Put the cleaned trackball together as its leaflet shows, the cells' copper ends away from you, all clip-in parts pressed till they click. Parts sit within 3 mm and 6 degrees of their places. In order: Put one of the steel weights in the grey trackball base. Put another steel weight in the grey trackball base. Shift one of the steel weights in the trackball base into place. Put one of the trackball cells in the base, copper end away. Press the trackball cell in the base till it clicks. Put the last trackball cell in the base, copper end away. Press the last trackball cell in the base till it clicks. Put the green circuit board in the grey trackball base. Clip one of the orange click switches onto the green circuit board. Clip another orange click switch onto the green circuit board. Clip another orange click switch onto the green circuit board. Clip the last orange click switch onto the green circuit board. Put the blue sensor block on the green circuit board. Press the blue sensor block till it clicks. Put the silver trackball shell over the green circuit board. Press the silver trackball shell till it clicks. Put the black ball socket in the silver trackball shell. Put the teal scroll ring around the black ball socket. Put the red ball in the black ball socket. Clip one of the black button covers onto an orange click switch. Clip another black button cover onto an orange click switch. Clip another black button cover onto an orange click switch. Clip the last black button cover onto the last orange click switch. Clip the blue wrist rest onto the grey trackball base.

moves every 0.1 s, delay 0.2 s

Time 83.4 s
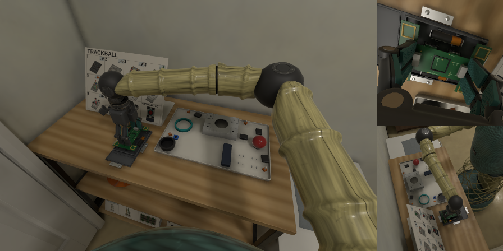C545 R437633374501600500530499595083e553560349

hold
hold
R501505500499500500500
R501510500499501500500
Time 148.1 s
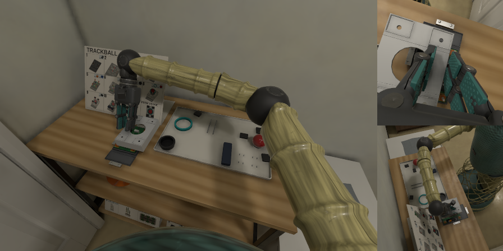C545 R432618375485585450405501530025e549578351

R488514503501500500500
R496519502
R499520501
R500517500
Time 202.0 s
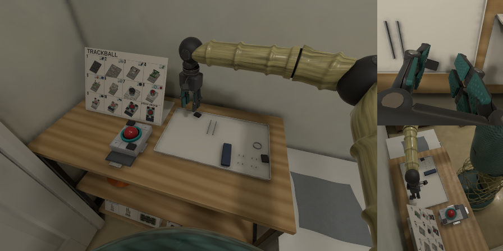C545 R500618407500600500418501557044e599552338

R503517502
R500509500
hold
hold
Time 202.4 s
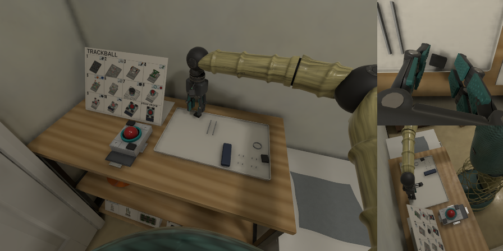C545 R505629411500600500418500557044e601557339

hold
R500509499
R500517499500501500500
R500519500
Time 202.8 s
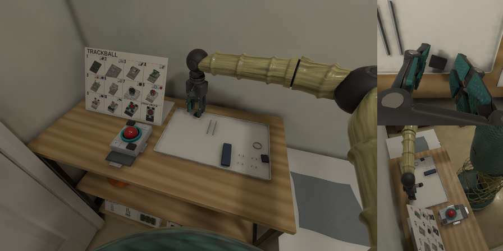C545 R505629411500600501418500557044e601557339

R500514500
R499508499
hold
R500500500
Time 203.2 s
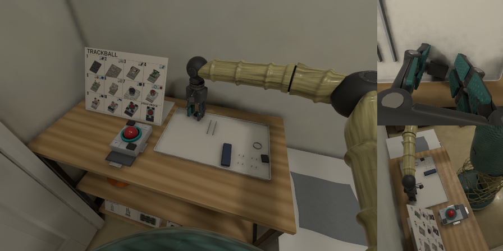C545 R505637411500600501419500558044e601561339

R500500500500500499481
hold
R500499500500500500500
hold
R500500500
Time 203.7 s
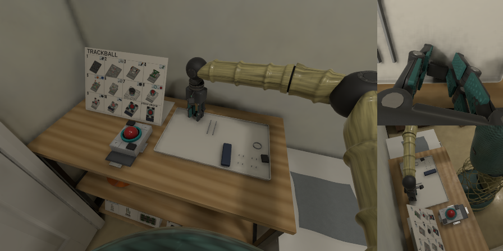C545 R505637411501600501419501558033e600561339

hold
hold
hold
R500491500
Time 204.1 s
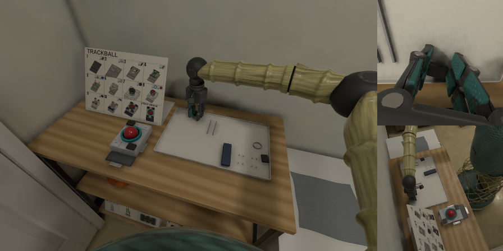C545 R505637411501600501419500558033e600561339

R499480500
R497466498
R493457495e498481498
R484458489
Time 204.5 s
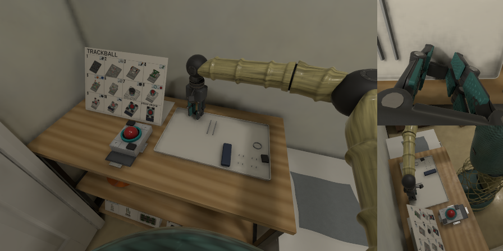C545 R505631411501600501419500558033e600557339

R473466483499498500500
R462478477499496500500
R456490473500496500500
R455496472500495500500
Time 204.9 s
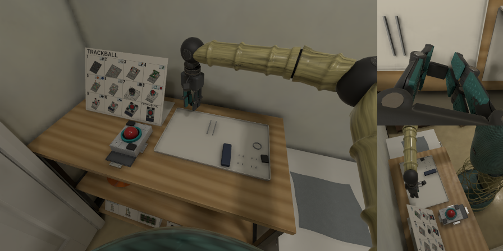C545 R498616407501600501418500557033e598551339

R454499470500494500500
R453500471500494500500
R453500471499494500500
R454500471499494500500
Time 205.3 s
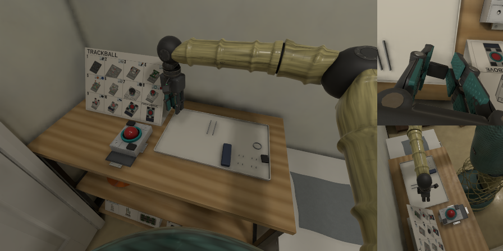C545 R477614393501600501413501550033e584547343

R454500471500494501500
R454499470500494501500
R454499470500494500500e465501505
R453500471500494500500
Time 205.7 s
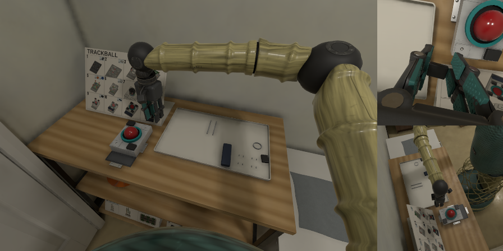C545 R459614383501600500410501543033e573546345

R453501471500494500500
R454504471500495501500
R457509472500496501500
R466517478500497500500
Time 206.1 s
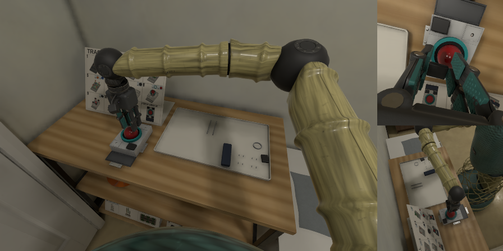C545 R439614370502600500406501535033e556546347

R476523485500498500500
R487522492
R496516497
R500508499
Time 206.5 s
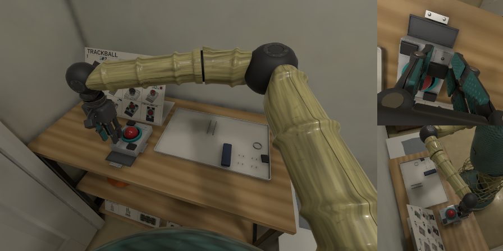C545 R424622360502600500405501530033e542550348

hold
R500500500
hold
hold
hold
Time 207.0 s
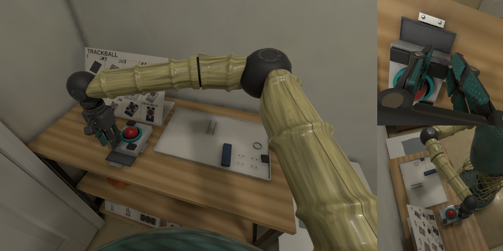C545 R423625360501600500405501530033e542551348

R500505500
R500510500
R500512500
R500510500
R501511500
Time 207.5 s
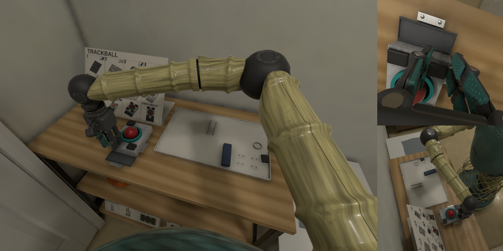C545 R423628360501600500405501530033e541552348

R500514501
hold
hold
R501508501
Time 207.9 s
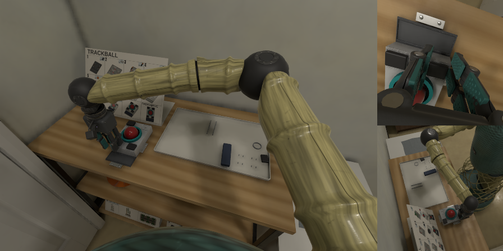C545 R422629360501600502405501530033e541553349

R501504501
R501503501
hold
hold
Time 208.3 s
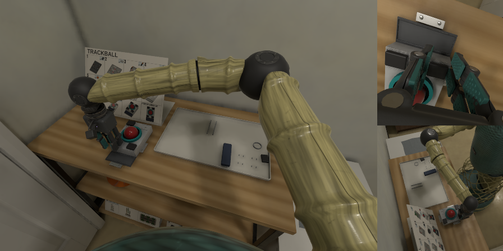C545 R423628360501600501405501530033e541552348

R500500500500500500500
hold
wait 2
R500500500500500500510
R500500500500500500505
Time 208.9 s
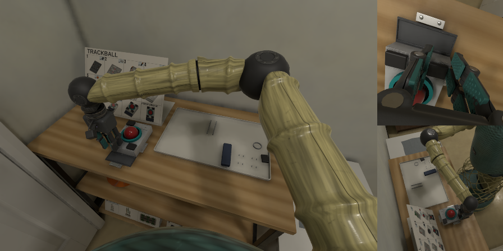C545 R423628360501600501405501530033e541552348

hold
hold
R500497500
R500491501499500500500
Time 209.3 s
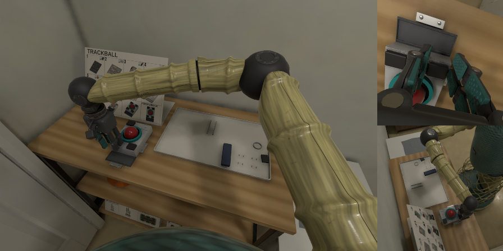C545 R423628360501600501405501530038e541552348

R503485501
R507482500
R516482499500501500506
R532487497500503500500
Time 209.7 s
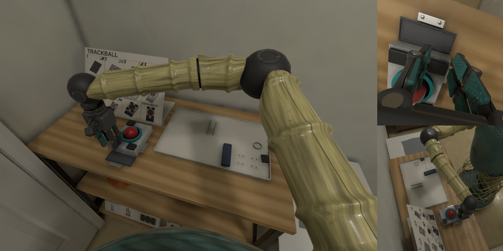C545 R424624360501600500405501530038e543550348

R545493497501506499500
R552497497501509498500
R554499496501512497500
R555500496501515496500
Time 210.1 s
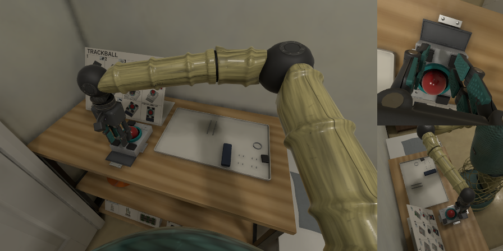C545 R435619359501600501406501535044e554546347

R555500496502517496500
R555500496502518496500
R555500496502518496500e543490487
R554500496502518496500
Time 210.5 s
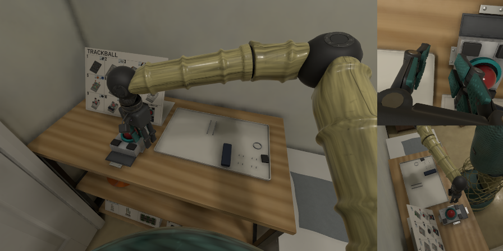C545 R458619357506600503415503553044e573541343

R555500496502518496500
R554500496502518496500
R555500496501518496500
R555500496501518496500e539493479
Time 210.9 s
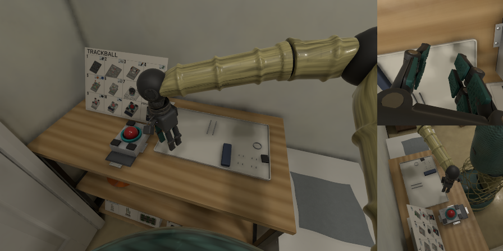C545 R482619355511599505432504574044e592536337

R555500496502518496500e539493477
R554500496502518496500e538494476
R554500496502518496500e537494475
R555500496502518495500e536496474
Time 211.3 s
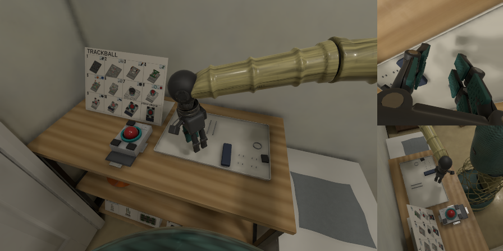C545 R508619353518598504457505590044e614532324

R555500496502518495500e535496472
R554500496502518496500
R554500496502518496500
R554500496502517496500
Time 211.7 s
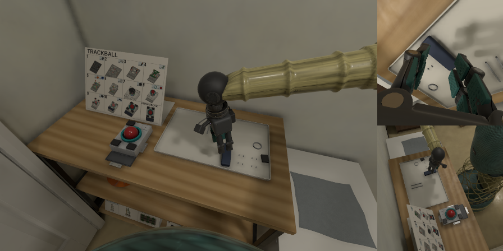C545 R529619351523597501479503598044e626531315

R555501496501515496500e533503468
R554502496501513497500
R550507497501510498500
R540514497501506498500
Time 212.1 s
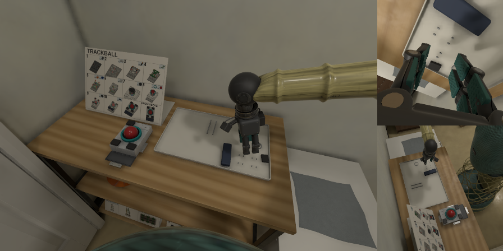C545 R552619349528596498504501600044e641530301

R528518498501503498500
R515517499500501499500
R505512500
R501506500
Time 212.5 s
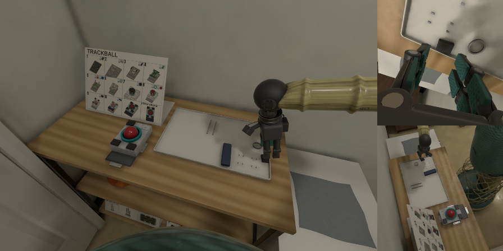C545 R569624348530595496515499599044e651534290

hold
hold
R501508502500499500500
R503517504500498500500e501512504
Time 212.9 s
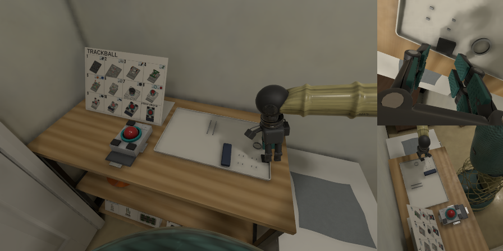C545 R571628348530595496515500599044e652536290

R502519503e501513505
R501515501
R499507500
R499502499
